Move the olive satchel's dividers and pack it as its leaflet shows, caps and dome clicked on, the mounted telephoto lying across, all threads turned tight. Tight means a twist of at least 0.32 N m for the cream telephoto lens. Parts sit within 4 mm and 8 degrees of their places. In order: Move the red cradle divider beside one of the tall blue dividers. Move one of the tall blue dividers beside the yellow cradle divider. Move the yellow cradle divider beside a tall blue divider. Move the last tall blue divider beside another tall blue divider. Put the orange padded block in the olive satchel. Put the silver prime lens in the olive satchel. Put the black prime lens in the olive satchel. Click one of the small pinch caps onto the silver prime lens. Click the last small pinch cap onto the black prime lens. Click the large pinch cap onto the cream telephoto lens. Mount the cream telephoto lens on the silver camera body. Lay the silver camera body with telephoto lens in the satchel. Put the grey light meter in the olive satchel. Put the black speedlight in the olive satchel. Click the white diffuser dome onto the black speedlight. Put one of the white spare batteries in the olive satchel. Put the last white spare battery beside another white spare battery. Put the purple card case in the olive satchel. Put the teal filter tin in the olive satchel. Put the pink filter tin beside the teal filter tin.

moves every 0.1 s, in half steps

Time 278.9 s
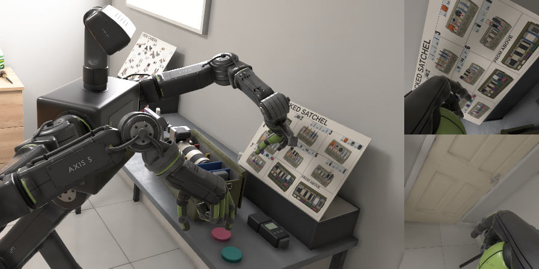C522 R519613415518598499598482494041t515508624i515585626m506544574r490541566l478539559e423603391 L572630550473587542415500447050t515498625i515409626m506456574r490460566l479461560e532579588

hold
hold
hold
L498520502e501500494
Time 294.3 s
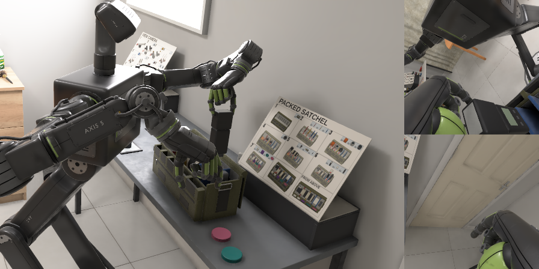C522 R515613454518598499598482493041t515508624i515585626m506544574r490541566l478539559e419603430 L533613579514595471589501546036t516489624i516420626m506455563r490457556l478458551e523605660

hold
hold
L490506499508500501500
L482518500516500501500
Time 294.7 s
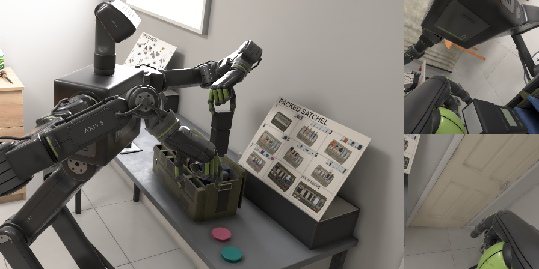C522 R515613454518598499598482493041t515508624i515585626m506544574r490541566l478539559e419603430 L533614579514595473589500546036t516489624i516420626m506455563r490457556l478458551e523605659

L484534501512500499500
L492546501
L498552504500500500500
L500550504
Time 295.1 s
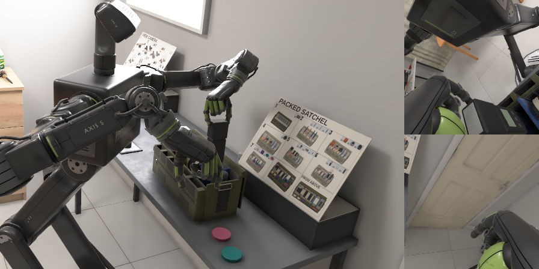C522 R515613454518598499598482493041t515508624i515585626m506544574r490541566l478539559e419603430 L531624579514597479589497546036t516489624i516420626m506455563r490457556l478458551e522608660

L498540504
L498530504
L500524500
hold
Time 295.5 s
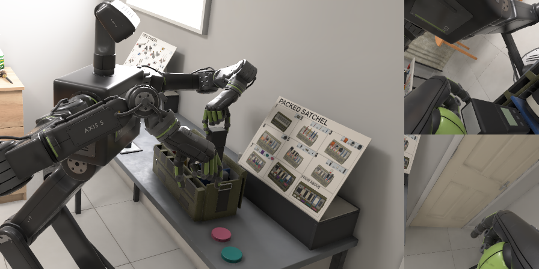C522 R515613454518598499598482493041t515508624i515585626m506544574r490541566l478539559e419603430 L531631579514597478589498546036t515489624i516420626m506455563r490457556l478458551e521612662

hold
hold
hold
hold
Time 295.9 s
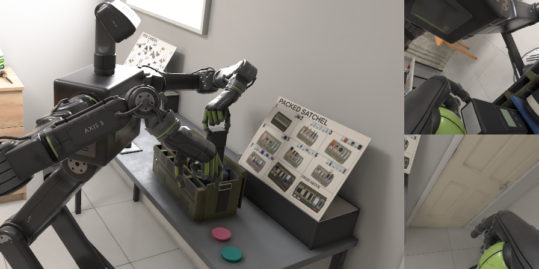C522 R515613454518598499598482493041t515508624i515585626m506544574r490541566l478539559e419603430 L531631579514597478589498546036t515489624i516420626m506455563r490457556l478458551e521612662

L500518502
L500540502e493510507
L498558504
L498566504
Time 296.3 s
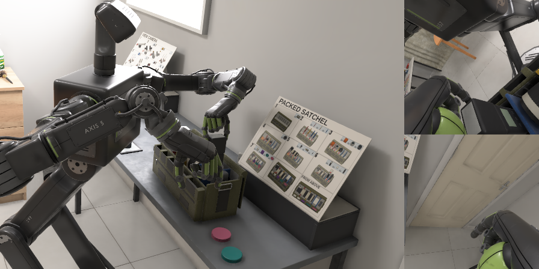C522 R515613454517598499598482493041t515508624i515585626m506544574r490541566l478539559e419603430 L531639579514597478589498546036t515489624i516420626m506455563r490457556l478458551e520614663

L496572502500500500500
L498570502
L498560504
L498546504500500498500
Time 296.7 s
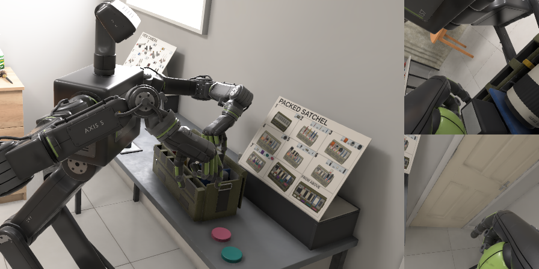C522 R515613454518598499598482493041t515508624i515585626m506544574r490541566l478539559e419603430 L531654579513597478589498546036t515489624i516420626m506455563r490457556l478458551e517621665

L498524502
L498506502
hold
hold
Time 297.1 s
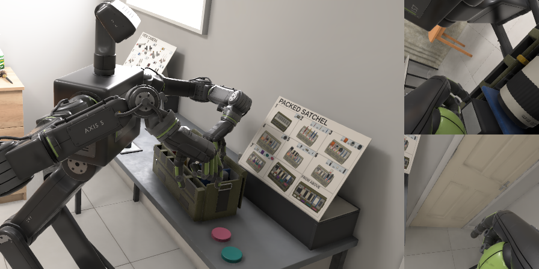C522 R515613454518598499598482493041t515508624i515585626m506544574r490541566l478539559e419603430 L531658579514597478589497546036t515489624i516420626m506455563r490457556l478458551e517622665

L498504502502500500500
L498510504502500502500
L498514504
L498512504
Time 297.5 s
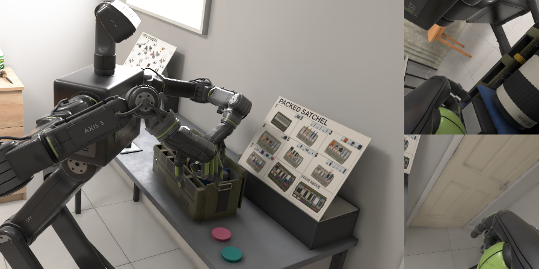C522 R515613454518598499598482493041t515508624i515585626m506544574r490541566l478539559e419603430 L531661580513597479589498546036t515489624i516420626m506455563r490457556l478458551e517623665

hold
Lt502479497i501522496
hold
L498496500
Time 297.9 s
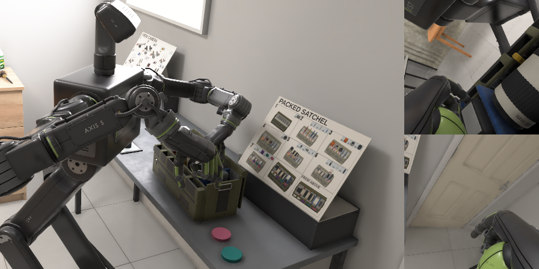C522 R515613454518598499598482493041t515508624i515585626m506544574r490541566l478539559e419603430 L531661580513597479589498546036t516489624i514420625m506455563r490457556l478458551e516624665

L498498500t501484499i502517498
Lt500494500i501506500
Lt499501500i500499500
Lt499503500i500497500
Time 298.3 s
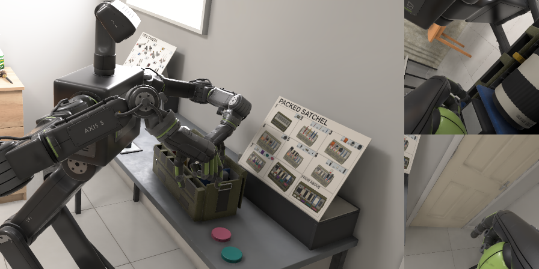C522 R515613454518598499598482493041t515508624i515585626m506544574r490541566l478539559e419603430 L531662580513597479589498546039t516491625i515418626m506455563r490457556l478458551e516624665

Lt499505500i500495500
Lt499505500i500494500m500501505r500502503l500502504
Lt499502500m500502507r500501503l500501503
Li500498500m500502508r500502506l501502506
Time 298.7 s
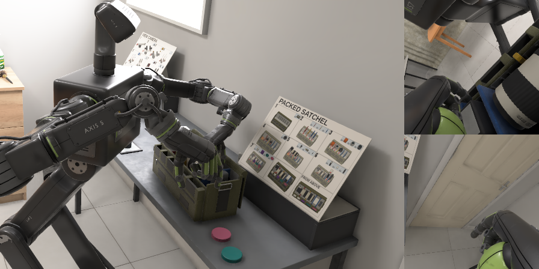C522 R515613454518598499598482493041t515508624i515585626m506544574r490541566l478539559e419603430 L531661580513597479589498546046t515495625i515412626m506457567r490458558l478460553e516624665

L498496502t500499500m500500506r500501503l501500503
L498480502m500499504r500500502l500500503e504486498
L498458502r500500502l500500502
L498438502
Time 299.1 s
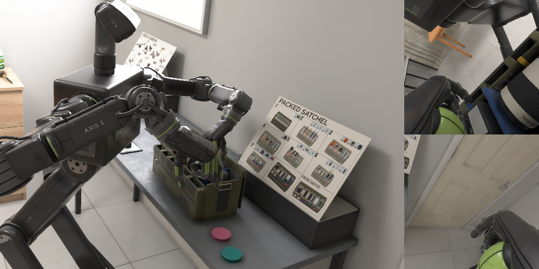C522 R515613454518598499598482493041t515508624i515585626m506544574r490541566l478539559e419603430 L531656580513597479589498546045t515494625i515412626m506456574r490459563l478460558e517621665

L498424502m500500501r500500502
L498412500r500500502l501500501
L498406500
L500402500e515458487
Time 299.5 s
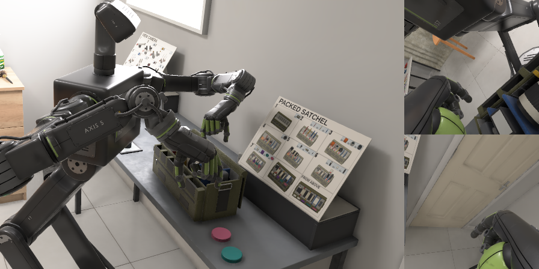C522 R515613454518598499598482493041t515508624i515585626m506544574r490541566l478539559e419603430 L531637580513597479589497546045t515494625i515412626m506456574r490459565l479460559e520615663

L498404500r500501501l500501501e515456485
L498412502e513460485
L498426502
L498454502
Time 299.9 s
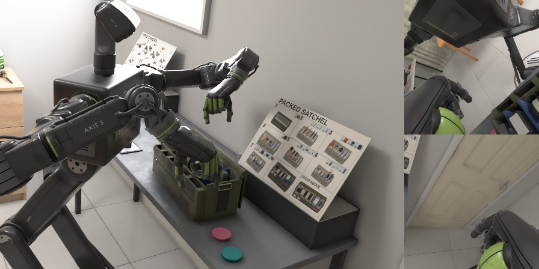C522 R515613454518598499598482493041t515508624i515585626m506544574r490541566l478539559e419602430 L530619580514597480589497546045t515494625i515412626m506456574r490460566l478461560e523606659

hold
hold
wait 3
Lt500502500i501498500m500500504
Lt500507500i504491500m499496521
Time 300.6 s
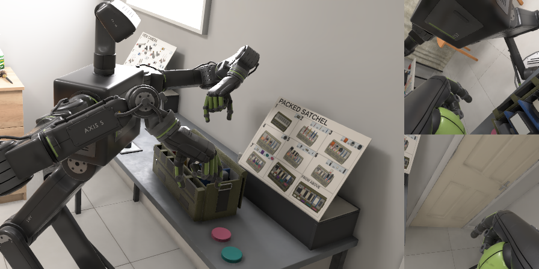C522 R515613454518598499598482493041t515508624i515585626m506544574r490541566l478539559e419603430 L530619580513597480589497546045t515494625i515412626m506457575r490460566l478461560e523606659

Lt500513499i506486499m498475542
Lt500515499i506486499m500451544
Lt500512498i505491499m501443528
Lt500506499i503496499m502463508
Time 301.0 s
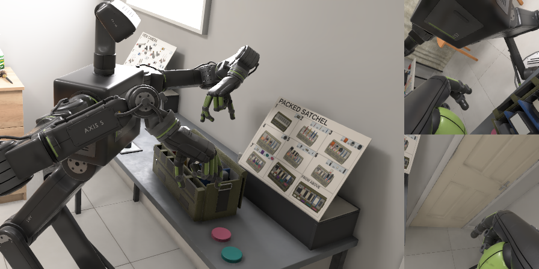C522 R515613454518598499598482493041t515508624i515585626m506544574r490541566l478539559e419603430 L530619580513597480589497546091t515510623i522395625m505413625r490460566l478461560e523606659

Lm501481501
Lm500493500
hold
L502498504498498502500t500495502i501504500m500506500
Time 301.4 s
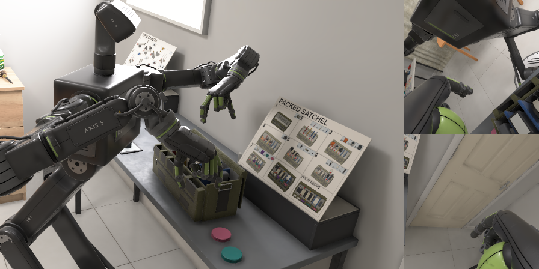C522 R515613454518598499598482493041t515508624i515585626m506544574r490541566l478539559e419603430 L530619580513597480589497546096t515512623i523398626m506394626r490460566l478461560e523606659

L513498511500486502500t500489502i501510500m500512500
L524500520500472504500t500489501
L528500526499464506500t500489500m500511499
L530502529499464506500i500506499m500511500
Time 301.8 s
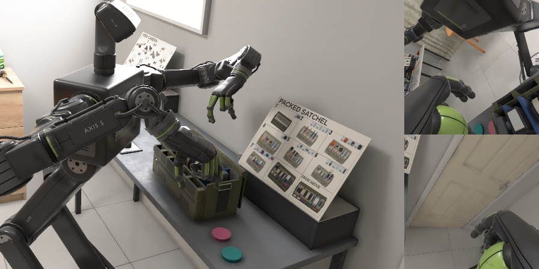C522 R515613454518598499598482493041t515508624i515585626m506544574r490541566l478539559e419603430 L535619583514597482579500561078t515501626i524409626m506406625r490460566l478461560e520606663

L530500527502464504500i500503500m500505500
L530500525502464504500t500496498i500504500m500505500
L530500525502466504500t500501500i500501500
L530502525499466506500t500493501i500505500m500507500r500500499l501499499
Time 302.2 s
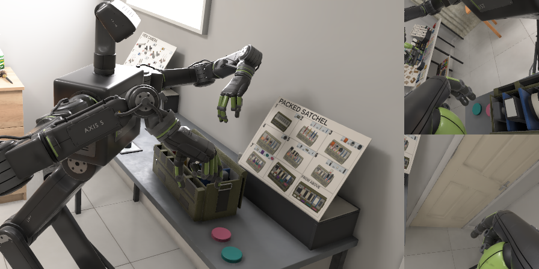C522 R515613454518598499598482493041t515508624i515585626m506544574r490541566l478539559e419603430 L542620588514598486561502579066t515495624i524413626m506414625r490460566l478461560e516606668

L530502525499464506500t500496500i499500500m500501500r500500501l501500500
L528500524500464504500t500488500i500503500m500503500r500500499l500499498
L528500524502464504500t500502500i500501500m500499500r500500501l500500501e480494518
L528500524502466504500t500502500i500501500m500498500e483490515
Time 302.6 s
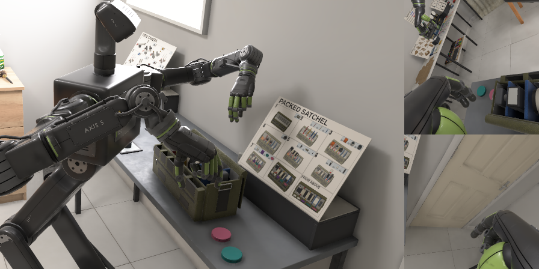C522 R515613454518598499598482493041t515508624i515585626m506544574r490541566l478539559e419602430 L548620593513598489540505591056t515488625i523415626m506417625r490460565l479461559e512606672

L530500525500466504500l500500501
L530502525499464506500
L530500525499464506500
L530500525502466504500
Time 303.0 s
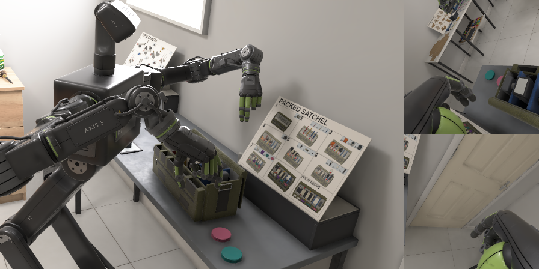C522 R515613454518598499598482493041t515508624i515585626m506544574r490541566l478539559e419603430 L556621598511599493511506599061t515491625i523416626m506415625r490460566l478461560e509606675

R498498502 L530500525502464504500
L530500525502464504500
L530500525500464504500
L530500525499466506500
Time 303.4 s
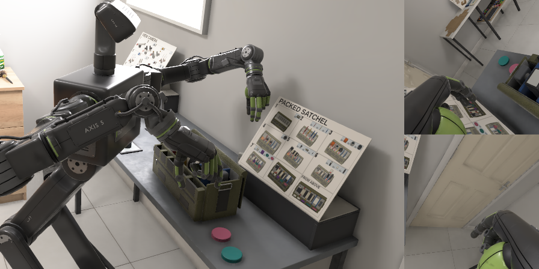C522 R515613454518598499598482493041t515508624i515585626m506544574r490541566l478539559e419603430 L562621603509599496488505599061t515491625i523416626m506415625r490460566l478461560e507605677

L530502525501466506500
L530500525502464504500
L528500524500464504500
L528500524500466504500
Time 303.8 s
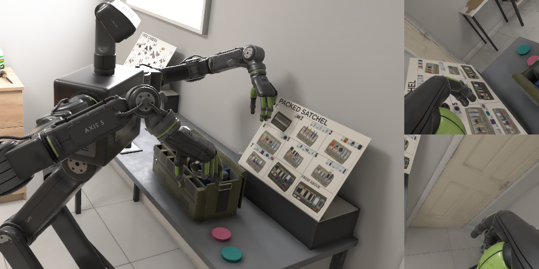C522 R515613454518598499598482493041t515508624i515585626m506544574r490541566l478539559e419603430 L570622609505600498459504591061t515491625i523416626m506415625r490460566l478461560e507605677

L530500523502464504500
L530500523501464506500
L530502523501466506500e500488498
L528500522500468504500e502490498
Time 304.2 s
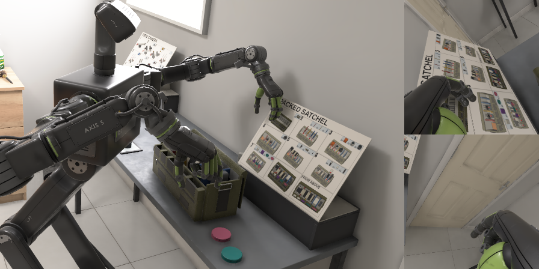C522 R515613454518598499598482493041t515508624i515585626m506544574r490541566l478539559e420603430 L577623614501600500436501577061t515491625i523416626m506415625r490460566l478461560e507604677

L515498515500480502500
L501498506500492500500
L498498502
hold
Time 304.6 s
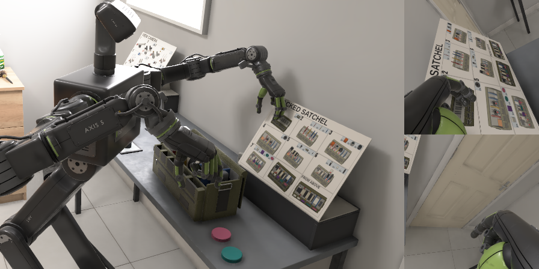C522 R515613454518598499598482493041t515508624i515585626m506544574r490541566l478539559e419603430 L579622616500600500429500570061t515491625i523416626m506415625r490460566l478461560e507603677

hold
hold
B498501503
B494504514
B487509528
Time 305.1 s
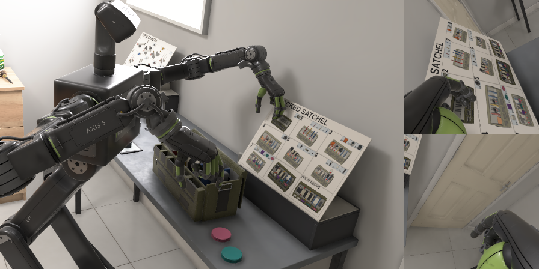C522 R517613456517598499598483495041t515508624i515585626m506544574r490541566l478539559e421603431 L578623618500600500428500569061t515491625i523416626m506415625r490460566l478461560e504603679

B480513542
B473516554
B469519564
L496498502 B466520570
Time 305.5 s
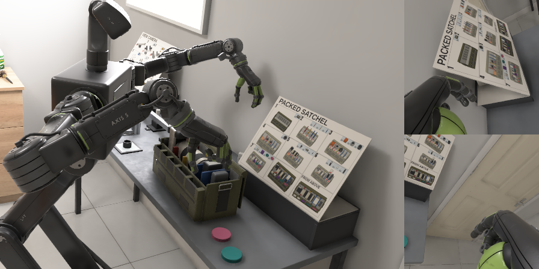C522 R523613479518598502598482510041t515508624i515585626m506544574r490541566l478539559e432603439 L558622649500600500418500557061t515491625i523416626m506415625r490460566l478461560e476603697

B464521572
B464521572
B466520570
B470518563
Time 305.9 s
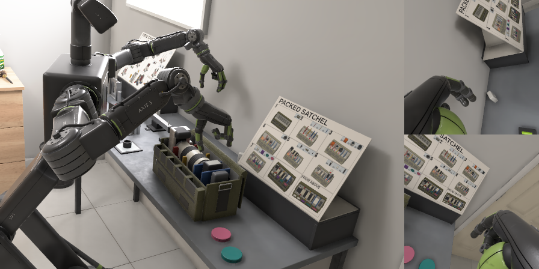C522 R526613512517598505594482531041t515508624i515585626m506544574r490541566l478539559e446603454 L524623686501600500408501539061t515491625i523416626m506415625r490460566l478461560e434603715

B474515553
B480512541
B487508528
B494504513
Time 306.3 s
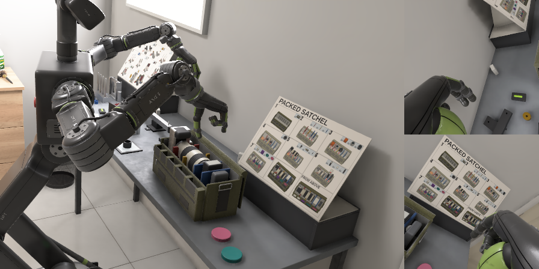C522 R523612532516598507589482543041t515508624i515585626m506544574r490541566l478539559e453603463 L499622704501600500404501526061t515491625i523416626m506415625r490460566l478461560e407604721

B497504508
B496509516
B492516532
L489498509500500500500 B488523546
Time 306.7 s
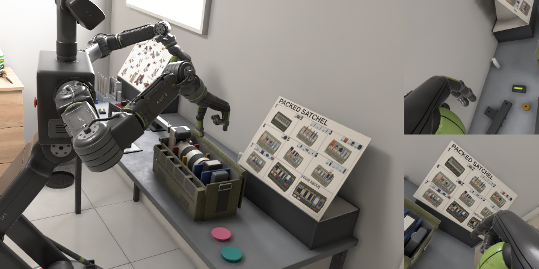C522 R526614540515598509586483547041t515508624i515585626m506544574r490541566l478539559e456603470 L492623710500600500402500521061t515491625i523416626m506415625r490460566l478461560e397603724

L485498511 B485529557
B482533565
B480535571
B480536572
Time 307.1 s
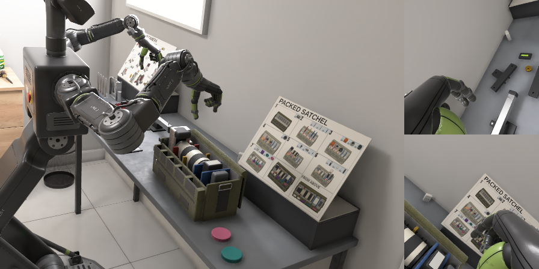C522 R519612577514598511576482563041t515508624i515585626m506544574r490541566l478539559e466603493 L454623738500600500400500502061t515491625i523416626m506415625r490460566l478461560e359603732

B480536572
B481533568
B483530561
B486525550
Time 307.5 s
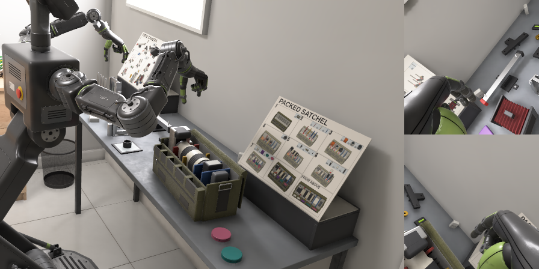C522 R506612613511598513561482577041t515508624i515585626m506544574r490541566l478539559e472603520 L409623757500600500402500482061t515491625i523416626m506415625r490460566l478461560e319603732

B490519538
B494512525
hold
hold
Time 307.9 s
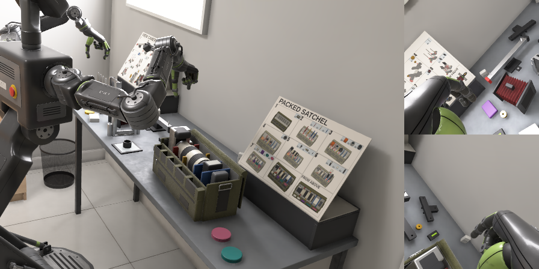C522 R499612626510598514555482582041t515508624i515585626m506544574r490541566l478539559e472603531 L391623762500600500403500474061t515491625i523416626m506415625r490460566l478461560e303603730

hold
hold
hold
hold
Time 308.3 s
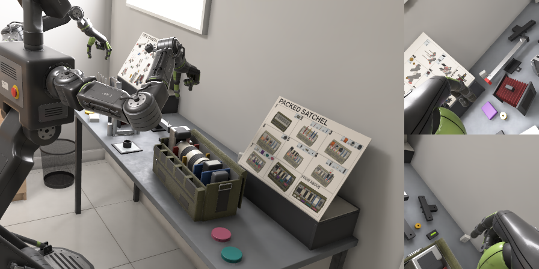C522 R500613625510598514555482581041t515508624i515585626m506544574r490541566l478539559e473603531 L393623762500600500403500474061t515491625i523416626m506415625r490460566l478461560e304603730

hold
hold
hold
L498522498
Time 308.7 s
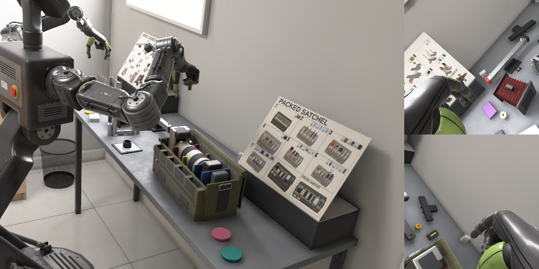C522 R500613626510598514555482581041t515508624i515585626m506544574r490541566l478539559e473603531 L392623762500600500403500474061t515491625i523416626m506415625r490460566l478461560e304603730

L494548497
L490570497
L490584499500498500500
L490594499
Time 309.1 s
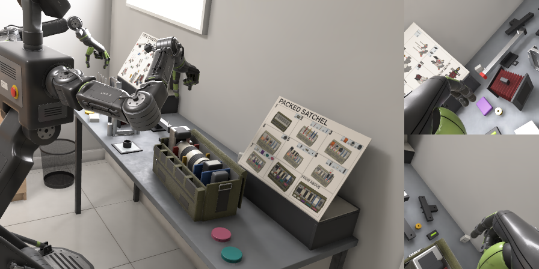C522 R500613626510598514555482581041t515508624i515585626m506544574r490541566l478539559e473603531 L391637762500600500403500474061t515491625i523416626m506415625r490460566l478461560e299608729

L492598497
L492598497502498500500
L490598497
L490598497
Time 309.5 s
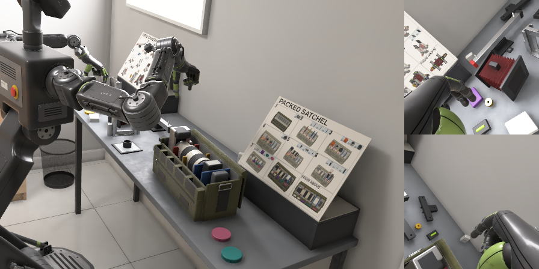C522 R500613626510598514555482581041t515508624i515585626m506544574r490541566l478539559e473603531 L390659761500600500404500473061t515491625i523416626m506415625r490460566l478461560e296613727

L490596497
L490598499e498512498
L490594497500498500500e504514500
L492584497
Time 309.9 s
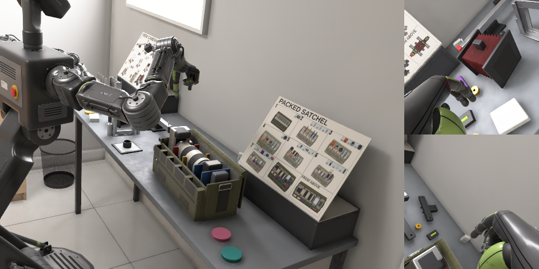C522 R500613626510598514555482581041t515508624i515585626m506544574r490541566l478539559e473603531 L388678761500600500404500473061t515491625i523416626m506415625r490460566l478461560e296616726

L492570497
L494540499
hold
hold
